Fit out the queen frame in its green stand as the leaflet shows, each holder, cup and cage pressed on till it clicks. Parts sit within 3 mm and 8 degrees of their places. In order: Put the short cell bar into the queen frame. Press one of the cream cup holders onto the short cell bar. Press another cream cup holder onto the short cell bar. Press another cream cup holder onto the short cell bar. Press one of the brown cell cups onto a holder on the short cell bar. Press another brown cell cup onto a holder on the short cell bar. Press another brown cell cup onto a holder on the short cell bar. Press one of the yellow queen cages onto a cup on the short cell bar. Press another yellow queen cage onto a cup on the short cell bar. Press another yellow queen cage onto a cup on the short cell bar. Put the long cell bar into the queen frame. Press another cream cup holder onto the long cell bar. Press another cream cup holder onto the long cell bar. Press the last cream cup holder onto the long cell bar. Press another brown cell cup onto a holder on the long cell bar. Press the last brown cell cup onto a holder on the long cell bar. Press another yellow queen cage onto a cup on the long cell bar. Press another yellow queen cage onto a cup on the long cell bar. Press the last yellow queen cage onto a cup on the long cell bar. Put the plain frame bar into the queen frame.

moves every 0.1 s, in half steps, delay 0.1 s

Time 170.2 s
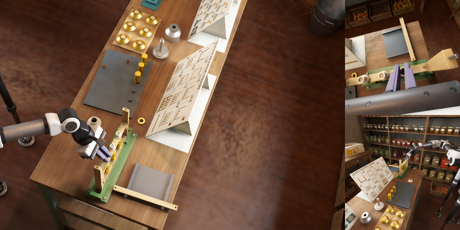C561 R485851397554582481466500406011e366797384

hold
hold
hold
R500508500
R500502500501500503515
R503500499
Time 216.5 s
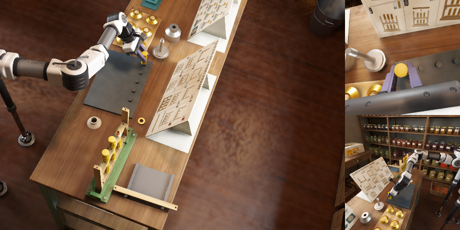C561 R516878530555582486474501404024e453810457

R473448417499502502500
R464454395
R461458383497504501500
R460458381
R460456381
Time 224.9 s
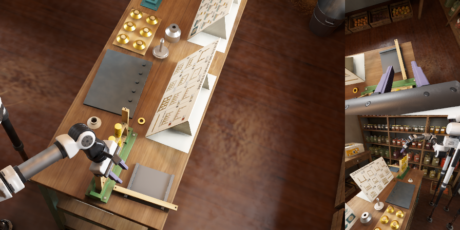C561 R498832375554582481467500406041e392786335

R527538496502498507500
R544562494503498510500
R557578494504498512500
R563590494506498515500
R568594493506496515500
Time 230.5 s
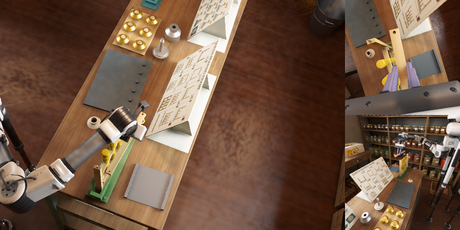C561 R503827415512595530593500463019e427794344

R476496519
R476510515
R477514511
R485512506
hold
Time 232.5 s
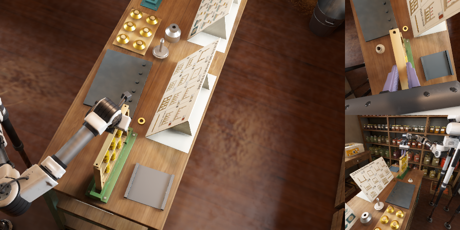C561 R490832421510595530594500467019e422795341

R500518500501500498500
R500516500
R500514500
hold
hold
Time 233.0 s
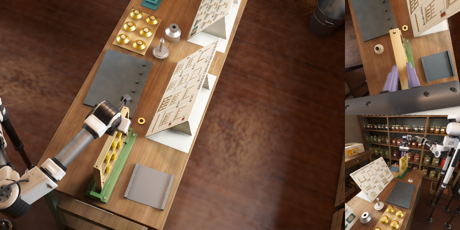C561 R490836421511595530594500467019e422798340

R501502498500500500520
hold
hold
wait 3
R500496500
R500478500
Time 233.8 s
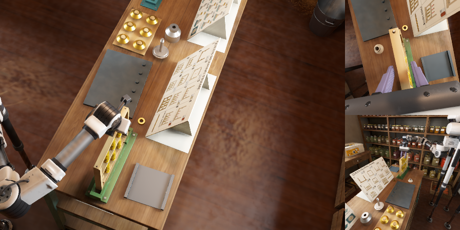C561 R490836420511595530594500467039e422798340

R497456501
R487442506
R473438512
R444452521
R418466531
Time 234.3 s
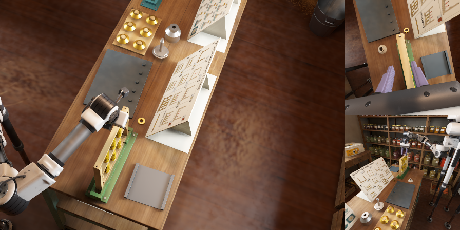C561 R486823422511595530594499467039e419791341

R401476536
R397478537
R408480534
R425484527
R447490520
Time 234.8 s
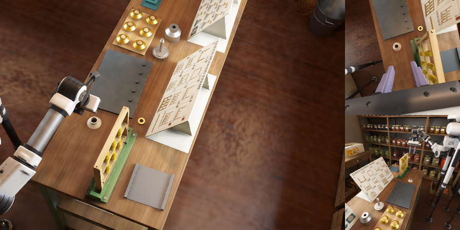C561 R463818430512595529594499467039e411787339

R464494513
R481496506
R495498502502500501500
hold
hold
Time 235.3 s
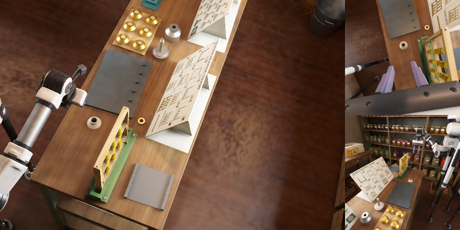C561 R455816433511595530594499467039e409786339

hold
hold
hold
hold
hold
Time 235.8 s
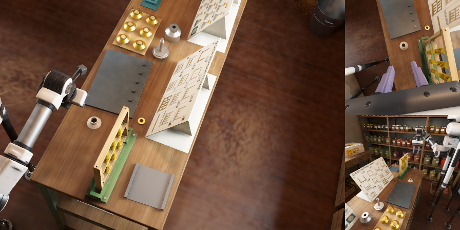C561 R455816433511595530594499467039e409786339

hold
hold
hold
hold
hold
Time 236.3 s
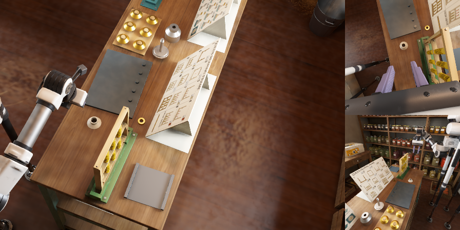C561 R455816433511595530594499467039e409786339

done
